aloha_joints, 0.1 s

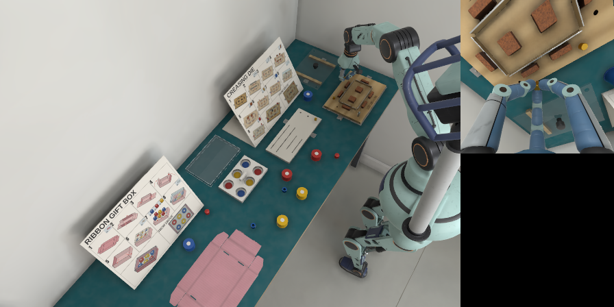R joints 39 51 73 5 50 -69, 466 -390 69, 0 0 -100, 89 46 0, 7, tips 0 -12 146, 10 6 146, -9 5 146. Torso joints 292. Base. Camera 52 911 1443, 38 -39 -84, -80 -59 -8
[0.676, 0.897, 1.278, 0.094, 0.876, -1.208, 0.05, 0.000, -0.012, 0.146, 0.010, 0.006, 0.146, -0.009, 0.005, 0.146, 0.292, 0.000, 0.000, 0.000]

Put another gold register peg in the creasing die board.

[0.722, 0.962, 1.176, 0.092, 0.917, -1.206, 0.00, 0.000, -0.003, 0.142, 0.001, 0.000, 0.140, 0.001, -0.001, 0.140, 0.292, 0.000, 0.000, 0.000]
